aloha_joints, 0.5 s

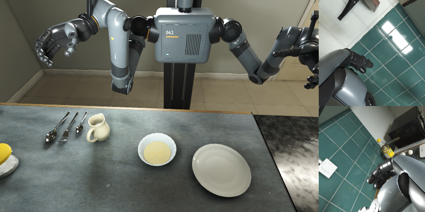R joints 42 18 8 125 -19 -100 101, 578 -356 398, 95 14 -27, 12 -99 -9, 48, tips 17 14 124, 26 78 125, 6 79 125, -15 79 121. L joints 9 40 28 135 70 -60 85, 532 282 357, 41 -91 -7, -91 -41 0, 96, tips 17 13 122, 29 -106 124, 6 -107 125, -18 -107 121. Torso joints 650. Camera 996 -53 608, -73 -6 -68, -7 100 -1
[0.149, 0.703, 0.495, 2.359, 1.229, -1.045, 1.480, 1.00, 0.017, 0.013, 0.122, 0.029, -0.106, 0.124, 0.006, -0.107, 0.125, -0.018, -0.107, 0.121, 0.740, 0.314, 0.134, 2.183, -0.328, -1.743, 1.755, 0.50, 0.017, 0.014, 0.124, 0.026, 0.078, 0.125, 0.006, 0.079, 0.125, -0.015, 0.079, 0.121, 0.650]

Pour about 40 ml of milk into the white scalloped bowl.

[0.150, 0.704, 0.496, 2.358, 1.230, -1.046, 1.481, 1.00, 0.017, 0.013, 0.122, 0.029, -0.106, 0.124, 0.006, -0.107, 0.125, -0.018, -0.107, 0.121, 0.796, 0.343, 0.093, 1.920, -0.353, -1.918, 1.745, 0.31, 0.017, 0.022, 0.124, 0.026, 0.071, 0.125, 0.006, 0.071, 0.125, -0.015, 0.071, 0.121, 0.650]
